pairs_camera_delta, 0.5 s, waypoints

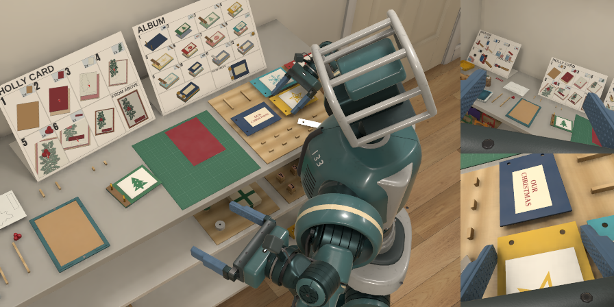R 178 -170 2061, -66 73 15, -57 -62 53, 94. L -24 140 1154, -82 -38 42, 57 -62 54, 110. Base. Camera 2287, 1 -66 -75

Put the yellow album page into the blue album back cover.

R: position x=-63 y=+17 z=-50 rotation rx=+0.1 ry=-0.8 rz=-1.0 grip=-10 | L: position x=+0 y=+0 z=+0 | base forward=+0 left=+0 turn_left=+0.0
